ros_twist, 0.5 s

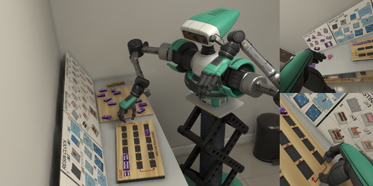R 437 -187 65, 3 3 -100, 99 -13 3, 36, tips 15 22 125, 23 72 126, 6 73 126, -10 40 66, -21 39 59. L 340 332 419, 3 -1 -100, -100 -1 -3, 96, tips 15 12 123, 21 -106 124, 4 -106 125, -13 -107 122, -28 -104 102. Base. Camera 1133 1118 992, -46 -76 -46, -84 54 -7

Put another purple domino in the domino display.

right_twist: {linear: {x: 0.004, y: -0.254, z: 0.000}, angular: {x: 0.01, y: 0.01, z: 0.80}}
right_gripper: {position: 0.036}
right_thumb: {thumb_x: 0.000, thumb_y: 0.000, thumb_z: 0.000}
right_index: {index_x: 0.000, index_y: 0.000, index_z: 0.000}
right_middle: {middle_x: 0.000, middle_y: 0.000, middle_z: 0.000}
right_ring: {ring_x: 0.000, ring_y: 0.000, ring_z: 0.000}
right_little: {little_x: 0.000, little_y: 0.000, little_z: 0.000}
left_twist: {linear: {x: 0.000, y: 0.000, z: 0.000}, angular: {x: 0.00, y: 0.00, z: 0.00}}
left_gripper: {position: 0.096}
left_thumb: {thumb_x: 0.000, thumb_y: 0.000, thumb_z: 0.000}
left_index: {index_x: 0.000, index_y: 0.000, index_z: 0.000}
left_middle: {middle_x: 0.000, middle_y: 0.000, middle_z: 0.000}
left_ring: {ring_x: 0.000, ring_y: 0.000, ring_z: 0.000}
left_little: {little_x: 0.000, little_y: 0.000, little_z: 0.000}
cmd_vel: {linear: {x: 0.000, y: 0.000}, angular: {z: 0.000}}
